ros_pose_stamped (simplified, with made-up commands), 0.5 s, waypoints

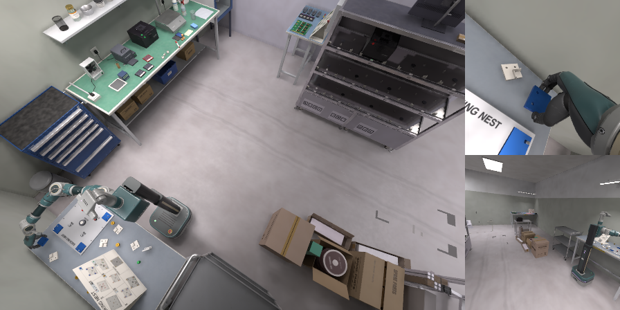R 618 -498 951, 0 -1 -100, 99 12 0, 53, tips 15 13 124, 23 81 125, 6 81 125, -10 43 56, -22 42 51. Base. Camera -134 765 2585, -36 -21 -91, -52 85 1
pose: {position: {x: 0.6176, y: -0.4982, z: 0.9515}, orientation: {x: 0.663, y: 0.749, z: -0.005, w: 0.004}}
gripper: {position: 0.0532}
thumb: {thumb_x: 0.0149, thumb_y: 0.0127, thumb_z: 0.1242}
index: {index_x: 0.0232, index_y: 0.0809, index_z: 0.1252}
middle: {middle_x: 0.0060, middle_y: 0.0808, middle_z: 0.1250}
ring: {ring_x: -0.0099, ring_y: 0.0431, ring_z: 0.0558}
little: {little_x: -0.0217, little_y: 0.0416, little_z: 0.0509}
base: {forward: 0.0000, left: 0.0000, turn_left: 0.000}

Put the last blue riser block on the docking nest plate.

pose: {position: {x: 0.5544, y: -0.4807, z: 0.9514}, orientation: {x: 0.412, y: 0.911, z: -0.004, w: -0.001}}
gripper: {position: 0.0383}
thumb: {thumb_x: 0.0157, thumb_y: 0.0269, thumb_z: 0.1225}
index: {index_x: 0.0235, index_y: 0.0733, index_z: 0.1250}
middle: {middle_x: 0.0061, middle_y: 0.0735, middle_z: 0.1236}
ring: {ring_x: -0.0100, ring_y: 0.0433, ring_z: 0.0556}
little: {little_x: -0.0214, little_y: 0.0416, little_z: 0.0509}
base: {forward: -0.0001, left: 0.0001, turn_left: 0.000}
